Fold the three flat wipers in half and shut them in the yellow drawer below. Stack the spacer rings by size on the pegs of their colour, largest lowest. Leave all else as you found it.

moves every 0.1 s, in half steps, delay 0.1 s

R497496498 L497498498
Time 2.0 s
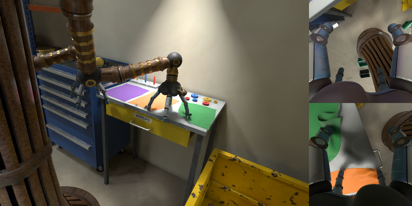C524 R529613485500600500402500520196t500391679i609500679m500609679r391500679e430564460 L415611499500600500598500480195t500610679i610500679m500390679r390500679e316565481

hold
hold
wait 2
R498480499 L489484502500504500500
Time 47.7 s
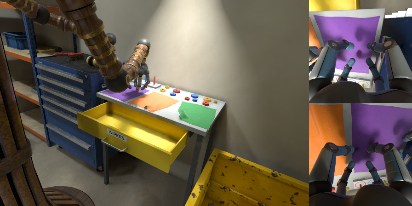C524 R479605547487599509479488597059t500461679i540500678m500539679r460500679e465560441 L441603562513599491403511478059t500539679i540500679m500460679r460500679e332505551

R501506492498500501500e513494500
R501504494e510496503
hold
hold
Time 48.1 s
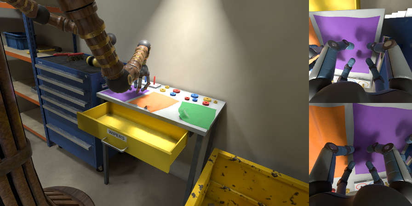C524 R480607546487599508479489597059t500461679i540500678m500539679r460500679e468560440 L441603562513599491403511478059t500539679i540500679m500460679r460500679e332505551

hold
hold
hold
R499496498
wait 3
R496502501 L504504505
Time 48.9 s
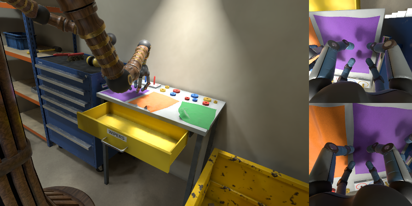C524 R480606546487599508479489597059t500461679i540500678m500539679r460500679e468560440 L441603562513599491403511478059t500539679i540500679m500460679r460500679e332505551

R492506503 L510508513
R488510507 L516514521
R486512508 L518520527
R488516507 L515524524e537506492
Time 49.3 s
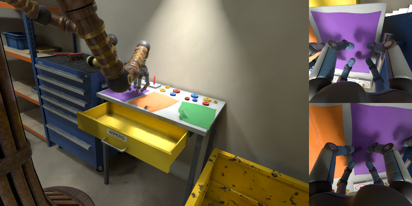C524 R478608547487599508479489597059t500461679i540500678m500539679r460500679e467560441 L443605565513599491403511478059t500539679i540500679m500460679r460500679e335506550

R491518504 L512526519503500500500
R496516501 L506524511
R497510500 L500520500
R499504498 L499510498
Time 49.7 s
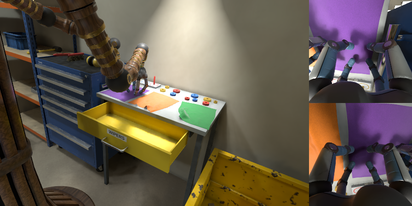C524 R476612549487599508479489597059t500461679i540500678m500539679r460500679e467560441 L446611569513599491403510478059t500539679i540500679m500460679r460500679e341508549

hold
hold
hold
R499500498 L499500498
R499504498 L499502498
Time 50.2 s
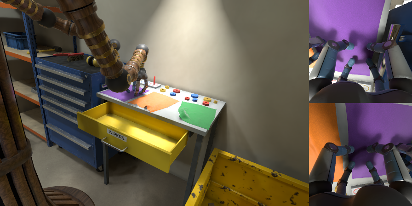C524 R476613549487599508479489597059t500461679i540500678m500539679r460500679e466560441 L446613570513599492403511478059t500539679i540500679m500460679r460500679e341509548

R496504498 L499504496
R496504498 L499504496
R497506500 L500506497
L500504497t500501500
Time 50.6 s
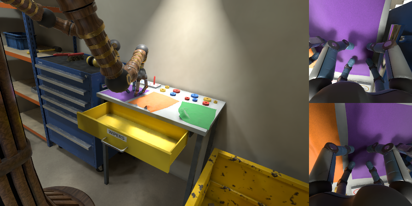C524 R476613549487599509479489597059t500461678i540500678m500539679r460500679e466560441 L446613570513599492403511478059t500539679i540500679m500460679r460500679e342509548

R499504498
hold
Lt500501501
Rt500499501
hold
Lt500502501
Lr499501501
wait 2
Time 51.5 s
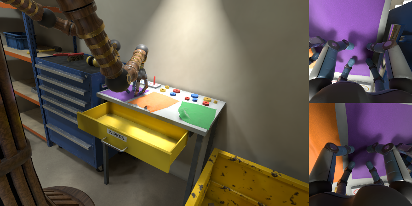C524 R476613549487599508479489597059t500461679i540500678m500539679r460500679e466560441 L446613570512599492403510478059t500539679i540500679m500460679r460500679e342509548

R499506498t500504500i496500500m500496500r504500500 Lt500496500i495500500m500505500r505500500
R500506497 L496506498
R502506496t500505500i496500500m500496500r504500500 L494506499t500495500i495500500r505500500
R502506496t500505500i496500500m500496500r505499500 L496506498t500496500i495500500m500505500r500501500
R502504496t500505500i496500500m500496500 L496506498t500496500i496500500m500505500
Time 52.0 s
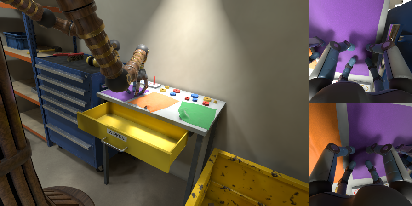C524 R477614548487599508479490597051t500465679i536500679m500535679r464501679e466560441 L445613570513599493403511478050t500535679i535500679m500465679r463498679e342509548

R505506496i496500500m500496500r504499500 L494506499t500496499i494500498m500506498r508502498
Rt500505498i494500498m500493498r506499498 Lt500487494i482500491m500518491r522502491
Rt500512495i482500492m500482492r518499492 Lt500480490i472500484m500528484r532502484
Rt500517491i475500487m500475487r525499487 Lt500485493i479500489m500521489r523501489
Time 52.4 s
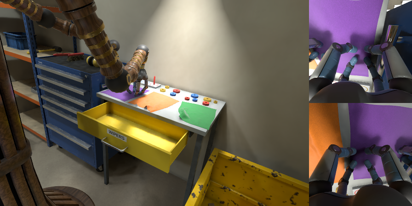C524 R477614548487599508479490597039t500470678i530500677m500529678r470501677e467560441 L445614570513599492403511478027t500525675i521500674m500479674r477500674e341510548

Rt500512495i484500492m500484492r517500492 Lt500495498i493500497m500507497r507500497
R498496497500500500500t500502500i497500500m500497500r503500500 L498496497t500515509i521499512m500480512r480499512
Rt500499502 Lt500515508i520499511m500480511r480499511
Rt500500501i500500501m500500501r500500501
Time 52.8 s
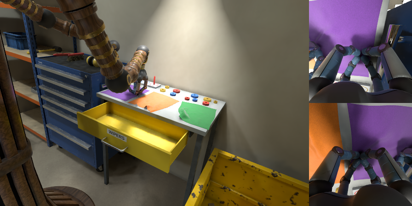C524 R477614548487599508479490597011t500482673i513500670m500513671r487500670e466560440 L445614570513599492403511478023t500523676i520500674m500480675r480500674e341510548

Rt500502500i498500500m500498500r502500500 Lt500507503
Rt500502500 Lt500506503r495500502
Rr501500500 Lt500506503r495499502
Rt500497502i504500503m500504503r496500503 Lt500507503r494499502
Rt500493504i509500505m500509505r490500505 Lt500507503
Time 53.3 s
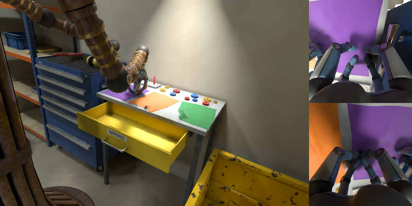C524 R478614548487599508479490597009t500484673i513500672m500513672r487500671e466560440 L445614570513599492403511478038t500527678i530500679m500470679r472500678e341510548

Rt500494504r491500505 Lt500508503r494499502
Lt500508503
Rt500497502i505500503m500504503r495500503 Lt500504503i498500500m500502500r497500502
R500502497t500498501i503500501m500502501r498500501 L494506499t500498501i495500500m500505500r503500501
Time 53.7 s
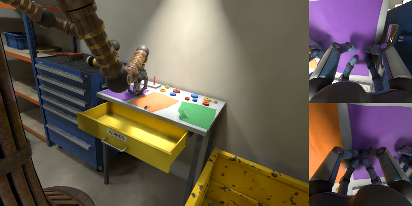C524 R477614548487599508479489597023t500479677i521500676m500521677r478500677e466560441 L445614570513599492403511478039t500529678i530500679m500470679r470500678e341510548

R502504496t500506497i491500495m500490495r510500495 Lt500497501m500506500
R504506495t500513493i479500488m500479488r520500489 L493508500t500496501i495500500m500506500r505501500
R505506496t500514492i477500487m500478486r522500487 L493508500t500496501i495500500m500505500r505502500
R503504498t500509495i486500492m500487492r513500492 L493508500r505502500
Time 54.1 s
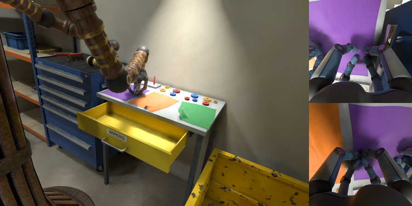C524 R478615547487599508479490597005t500486673i511500671m500511671r489500671e466560440 L444614571513599492403511478028t500523679i525500679m500476679r474498679e340510548

R503504498t500506497i491501496m500491495r509500495 Lt500494497i489500495m500512495r510502496
R503504498t500505498i493501497m500492496r507500496 L497508502t500487493i479500488m500522488r520502489
Ri494500498m500493497r506499497 Lt500489494i482500490m500518490r517502491
R502504496t500503498i495500498m500494497r505499497 Lt500497499i495500498m500505498r505501498
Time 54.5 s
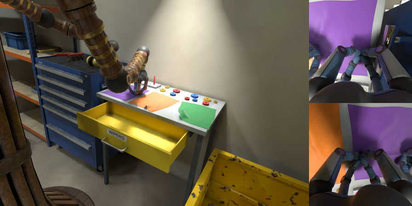C524 R478615547487599508479490597004t500487673i510500671m500511672r489501672e467560440 L443615571513599492403511478004t500514675i511501673m499490673r487499673e340510548

Rt500502499i497500499m500496498r504500498 Lt500501501i502499502m501499501r499501501
Rt500501500i499500500m500497499r502500499 Lt500502502i504499503m501497502r497501502
Rt500500501i500500501m500499500r501500500 Lt500503502i504499502m500496502r496501502
Li503499502m500497502
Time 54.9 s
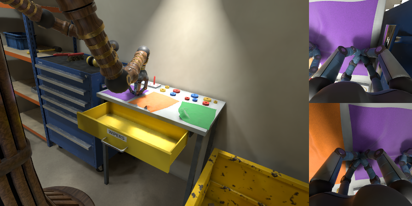C524 R478615547487599508479489597005t500487674i511500672m500512673r488501673e467560440 L443615571513599492403511478007t500514676i514500675m500487675r485500675e340510548

Ri500500501m500499500r500499501 Li503500502m500497502r497500502
Rt500498502i501500501m500500501r499499502 Lt500504502m500497502r497500502
Rt500499501i499500500m500499500r500499501 Lt500502502i499500500m500501500r499500501
Rt500507497i489500494m500488493r511499494 L500504497t500495498i488500494m500512494r510500495
Rt500515491i477500485m500477484r522499485 Lt500487492i477500485m500524485r521500487
Rt500516490i477500484m500476483r523499484 L500504497t500482488i472500479m500528479r528500480
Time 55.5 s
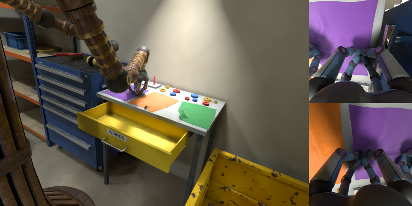C524 R479615547487599508479490597004t500488674i511500673m500511674r489501673e467560440 L443615571513599492403511478004t500513676i511501675m499489675r486499675e340510548

R500504500 L500504497i476499482m501525481r526501482
R502504499i479500485 L499504498t500483489
hold
L499506498
hold
L499504498
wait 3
L499506498
hold
hold
R500500497 L499500498
R500496497 L499496498
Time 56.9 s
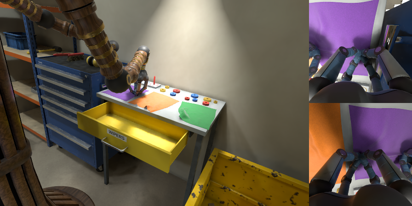C524 R479615547487599508479490597001t500489674i509500672m501510673r490501672e467560440 L444615571513599492403511478001t500512675i509501673m499491674r487499674e340510548

R500490497 L499488498
R500482497 L498480497
R499478498 L498476497
R498476497m499477484 L499476498t500488493i483499489m501518488r519501488
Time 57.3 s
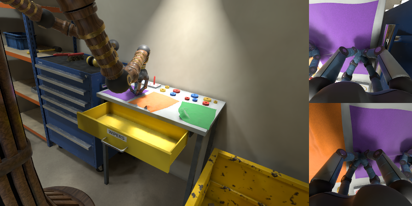C524 R479613547487599508479490597001t500489674i510499672m501510673r491500672e467560440 L444613571513599492403511478001t500512675i509501673m499491674r487499674e339510548

R498476497t500493505i509501507m499508506r491500507 L500476497t500493497i491499495m501510494r511501494
R499484498t500496505i506501507m499505506r493500507 Lt500495498i494499497m501507496r508501496
Ri504501505m499503504r495500505 L499496498i493499496m501508495r509501495
Rt500503501i498500502m500498502r502500502 Li492499496m500509495
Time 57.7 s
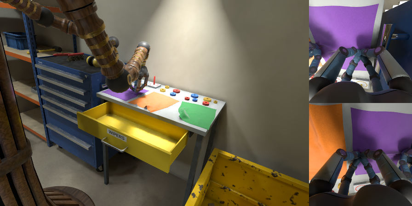C524 R479609547487599508479489597007t500486677i512499676m500512676r488500675e467560440 L444609571513599492403511478003t500513676i509501674m500491675r487499675e338508549

R499498498t500505500i495500500m500496500r505500500 Lr510501495
Rt500505500i494500500m500495500r505500500 Lt500493496
Rt500505500i494500500m500494500r506500500 Li491499495
Rt500498499i501500499m500502499r499500499 Lm500510494
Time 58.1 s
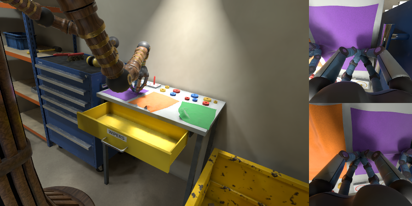C524 R479609547487599508479490597005t500488679i513500680m500512680r487500680e467560441 L443609571513599492403511478003t500513676i510501675m500490675r487499675e338508549

R498500501t500492499i507500498m500508498r493500498
R498500504t500492497i516500500m500513498r487500498
R495500506t500483500i517500500m500517500r483500500
R493500510t500481501i518500500m500519501r481500501
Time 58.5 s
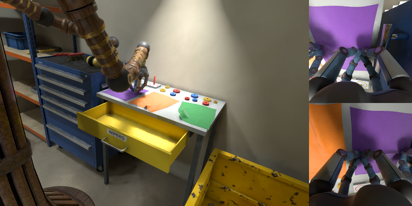C524 R479609547487599508479490597012t500484679i515500679m500516678r484500678e467560441 L443609571513599492403511478003t500513676i510501675m500490675r487499676e338508549

R493500510t500480501i518500499m500519501r481500501
R493498510t500484500i517500500m500517500r483500500
R494500509m500511500r489500500
R496500505
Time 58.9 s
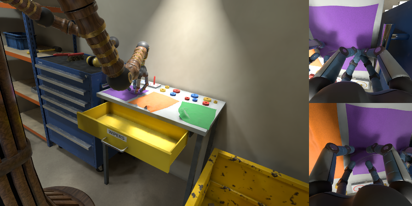C524 R477609550487599508479490597061t500459679i540500679m500540679r460500679e468558443 L443609571513599492403511478003t500513676i510501675m500490675r487499676e338508549

R498500501503500500500i502500500
R499498498
hold
hold
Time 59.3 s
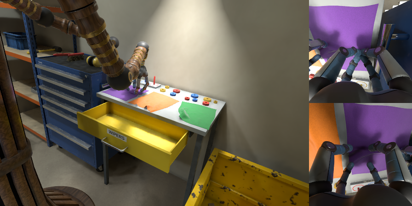C524 R477609551487599509479489597071t500455679i546500679m500546679r454500679e468558443 L443609571513599492403511478003t500513676i510501675m500490675r487499676e338508549

R499500498
R499508498
R499514498
R498516497
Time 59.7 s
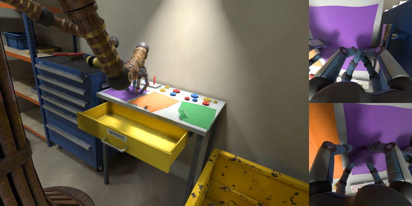C524 R477611551487599509479489597072t500455679i546500679m500546679r454500679e467558443 L443609571513599492403511478003t500513676i510501675m500490675r487499676e338508549

R499512498
R499504498
hold
R499500498
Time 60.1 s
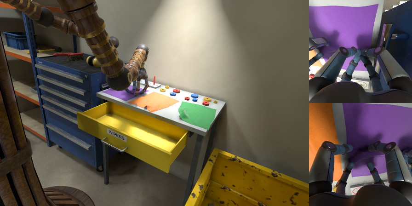C524 R477613551487599509479489597072t500455679i546500679m500546679r454500679e467559443 L443609571513599492403511478003t500513676i510501675m500490675r487499676e338508549

R499502498
R499504498
hold
hold
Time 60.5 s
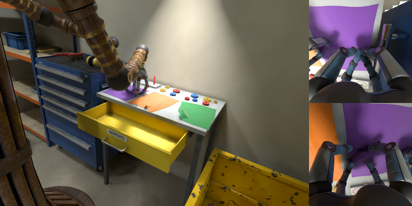C524 R477613551487599509479489597071t500455679i546500679m500546679r455500679e467559443 L443609571513599492403511478003t500513676i510501675m500490675r487499676e338508549

R499504498
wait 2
Rt500504500i494500500m500495500r504500500
R502504496
R504506495t500504500m500495500
R502506493t500504500i494500500m500495500r504500500
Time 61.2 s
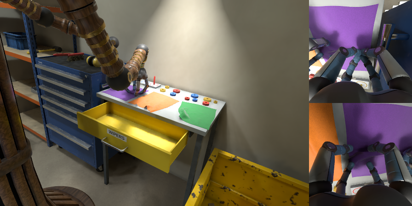C524 R477613551487599508479489597066t500457679i542500679m500542679r456500679e467559443 L443609571513599492403511478003t500513676i510501675m500490675r487499676e338508549

R502506493t500504501i494500500m500495500r504499501
R505506494t500504501i494500500m500495500
R505506494t500504500i494500500m500495500r505497500
R505508494t500505500i494500500m500495500r505497500
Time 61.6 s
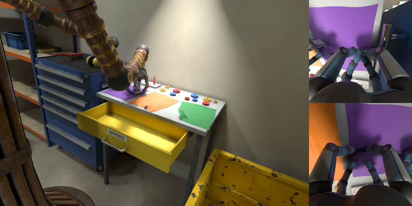C524 R478613550487599509479489597055t500463679i535500679m500537679r460503679e467559443 L443609571513599492403511478003t500513676i510501675m500490675r487499676e338508549

R505508494t500505500i494500500m500495500r505497500
R505506494i494500499m500495500r505497500
R508506494t500504500i494500499m500495500r505497500
R508506494t500504501i494500500m500495500r504497501
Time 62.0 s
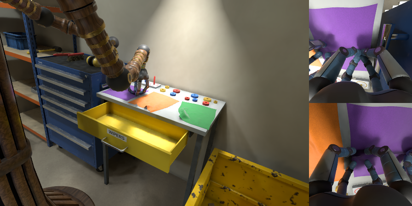C524 R479614550487599508479489597043t500469678i529500679m500531679r466503679e467559442 L443609571513599492403511478003t500513676i510501675m500490675r487499676e338508549

R505506494t500503501m500494500r504497501
R505508494500500500500t500503501i495500500m500494500r504497501
R507508492t500504500i494500500m500494500r505497500
R507508492t500504501i494500500m500494500r505497500
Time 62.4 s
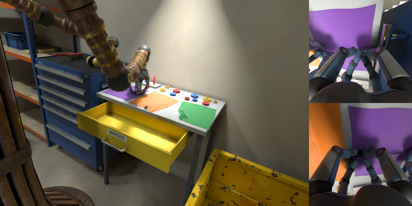C524 R480614549487599508479489597031t500474678i523500679m500525679r471503679e468559442 L443609571513599492403511478003t500513676i510501675m500490675r487499676e338508549

Rt500504501i494500500m500494500r505497501
Rt500503501i494500500m500494500r504497501
Rt500504500i494500499m500494499r505497500
Rt500505500i494500499m500493499r506497500
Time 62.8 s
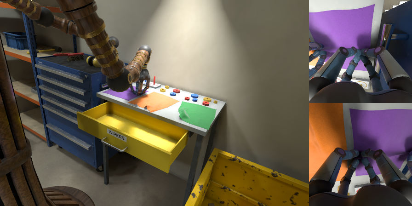C524 R481614548487599508479489597018t500480679i516500680m500518680r477503679e468559441 L443609571513599492403511478003t500513676i510501675m500490675r487499676e338508549

Rt500505500i494500499m500494499
Rt500505501i494500500m501494500r500497500
Rt500505500i493501499m501493499
Rt500506499i491501500m501492499
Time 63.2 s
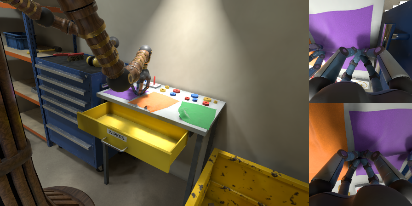C524 R482614549488599509479489597008t500486679i512499680m499513680r481503679e468559441 L444609571513599492403511478003t500513676i510501675m500490675r487499676e338508549

Rt500506499i494501499m502492500 L499498498
R495508496t500507499i497501497m503496497
Rt500508498
Rt500509499i496501496
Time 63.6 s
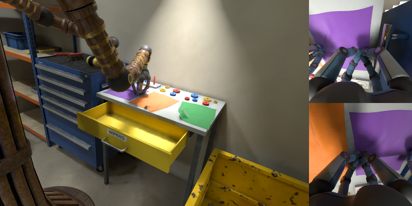C524 R482614548488599509479489597004t500489681i511499683m497512683r480501679e468559441 L444609571513599492403511478003t500513676i510501675m500490675r487499675e338508549

Rt500510497i488500494m502486494r506499497
Rt500516489i472499486m502470486r520499489
Rt500525481i458499475m502456475r532499479
Rt500529478i452500469m503451469r534499476
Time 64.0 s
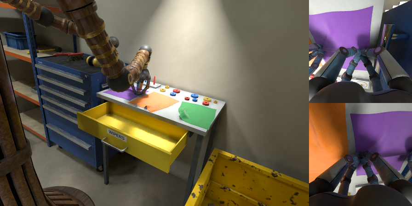C524 R482614548488599508479490597001t500492681i512500682m497512682r482501678e468559441 L444609571513599492403511478003t500513676i510501675m500490675r487499675e338508549

Rt500529479r533500477
Rm504454468
Rt500530479i453502467m504454467
Rr531499478
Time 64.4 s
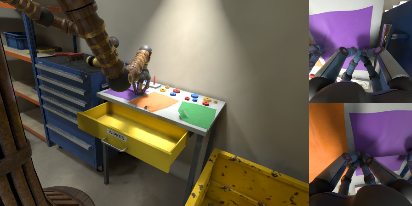C524 R482614548487599508479489597000t500490681i509499683m495509683r486501676e468559441 L444609571513599492403511478003t500513676i510501675m500490675r488499675e338508549

hold
hold
Ri454501467
hold
R496508498
R496506498
R496504498
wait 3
R498504497
hold
hold
R498498497 L499496498
R496492498 L499492498
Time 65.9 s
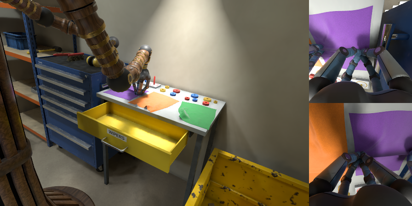C524 R482614548487599508479489597000t500490681i509499683m495509683r486501676e468559441 L444609571513599492403511478003t500513676i510501675m500490675r488499675e338508549

R496484498 L499486498
R498478497 L499484498
R498474497t500525484i461501475m505461475r524499485 L498484497
R497474500t500519489i470501483m505470483r516499491 L498484497
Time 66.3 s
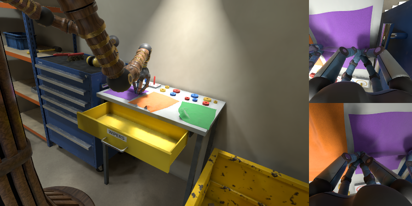C524 R481611548487599509479489597000t500490681i509499683m495509683r486501676e468559441 L444607571513599492403511478003t500513676i510501675m500490675r488499675e338507550

R497474500t500517490i474501486m505474486r513499493 L499482498
R499476498 L499484498
R499476498 L500484497
R497476500 L500484497
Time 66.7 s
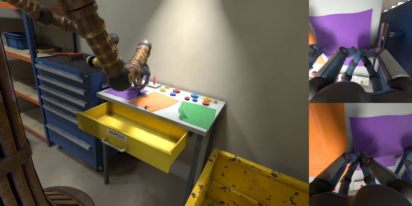C524 R481605548487599509479489597001t500490681i509499683m495510684r485501677e469559442 L443603571513599492403511478003t500513676i510501675m500490675r488499675e337506550

R498480497 L500486497
R498486497498500501500 L500490497
R499492498
L499498498
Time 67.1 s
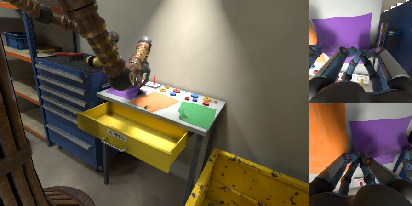C524 R481601548487599508479489597001t500490681i509499683m495510684r485501677e469558443 L444601571513599492403511478003t500513676i510501675m500490675r488499675e336505551

hold
hold
R498488497502500499500 L498488497
R498476497503500498500 L498476497502500499500
